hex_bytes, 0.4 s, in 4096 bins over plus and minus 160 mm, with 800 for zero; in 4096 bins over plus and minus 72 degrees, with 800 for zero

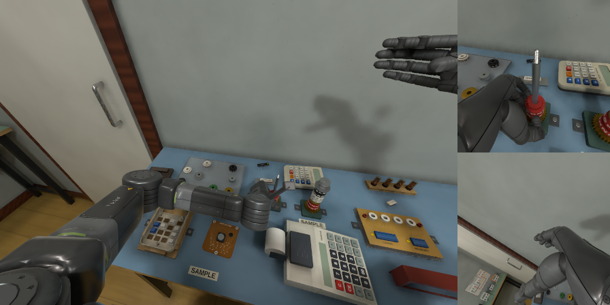R 263 63 283, -99 3 17, 17 1 99, 96, tips 15 -12 123, 21 106 124, 4 106 125, -13 107 122, -28 104 102. L 148 537 365, 57 80 18, 30 0 -95, 19, tips 16 -23 107, 17 -68 109, 6 -45 63, -10 -43 56, -22 -41 51. Camera 568, -1 65 76, 100 2 0

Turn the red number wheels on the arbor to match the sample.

8008007FF8008008000008008008008008008008008008008008008008008008007FD7FC809800800800D7D7EE86C82E7E676783E800800800800800800800800800
